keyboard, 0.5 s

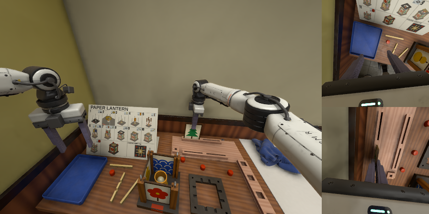R 199 457 552, 0 100 0, -13 0 -99, 5. L -320 348 308, 0 100 0, 96 0 27, 80. Base. Camera 1375, 0 50 87, 100 0 0

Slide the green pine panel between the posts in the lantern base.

R> a5 r38 s14 q4 x1
